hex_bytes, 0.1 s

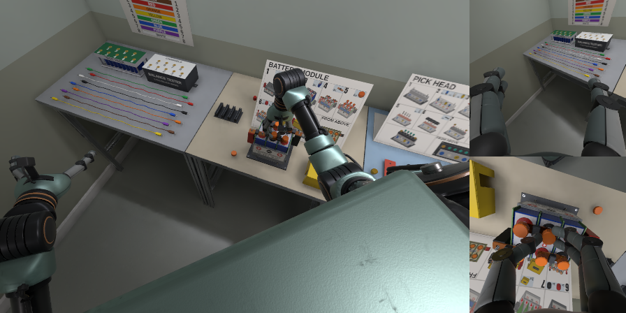R 154 639 489, 0 100 0, -100 0 7, 15, tips 0 -16 145, 12 14 146, -12 16 146. L -446 452 263, -40 37 84, 91 25 33, 126, tips 0 75 145, 12 -74 147, -12 -74 147. Base. Camera 801, 0 86 52, 100 0 0

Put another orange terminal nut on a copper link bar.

80B8007F57FE801AB1FF9800800800800800800800800800800800800800800800000800800800800800800800800800800800800
